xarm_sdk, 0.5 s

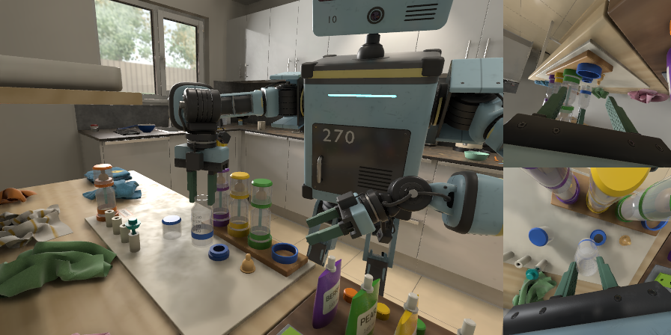R 471 -259 156, 1 0 -100, -26 97 -1, 35. L 371 -24 102, 28 -81 -51, 95 33 1, 72. Base. Camera 907 128 380, -83 -49 -25, -51 86 3
right.set_servo_cartesian([471.3, -258.5, 156.4, -179.5, 0.6, -164.9])
right.set_gripper_position(270)
left.set_servo_cartesian([371.5, -23.6, 101.7, 179.4, 59.4, 108.5])
left.set_gripper_position(556)
base.move(0.0, 0.0, 0.0)

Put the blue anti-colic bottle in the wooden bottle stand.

right.set_servo_cartesian([471.4, -140.7, 172.1, -179.8, 0.5, -162.6])
right.set_gripper_position(225)
left.set_servo_cartesian([371.4, -23.5, 101.2, 179.5, 59.4, 108.6])
base.move(0.1, 0.0, 0.0)
